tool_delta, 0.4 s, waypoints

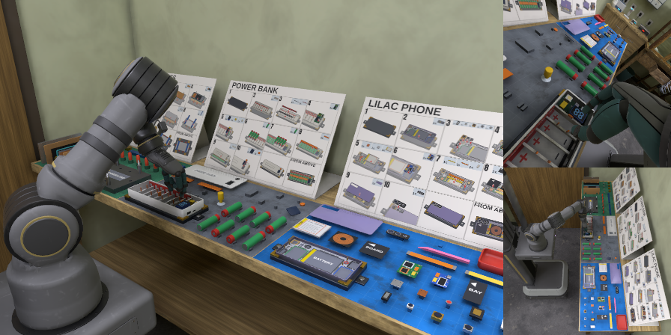R -197 430 933, 0 98 20, 79 12 -61, 15, tips 13 20 104, 13 58 105, 5 37 63. Base. Camera 494, -1 37 93, 100 2 0

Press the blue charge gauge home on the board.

R495500517500500500501t500500500i500501500m500500500
